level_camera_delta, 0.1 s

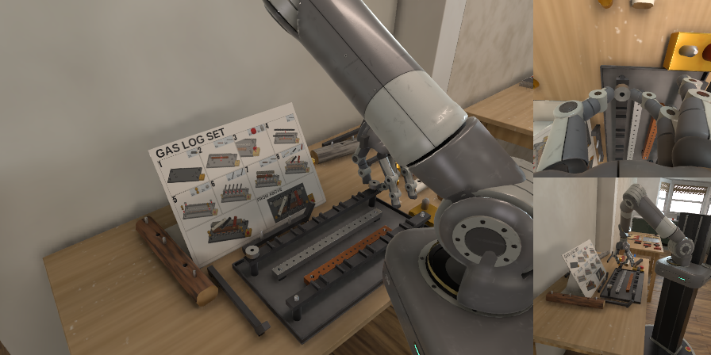R 259 553 827, 0 100 -1, 58 -1 -81, 23, tips 0 -25 175, 30 98 175, 0 22 178, -30 95 176. Base. Camera 644, -3 54 84, 100 6 0

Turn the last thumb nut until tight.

R500500500500541500502t500498500i500500500m500502500r500500500 B500500500
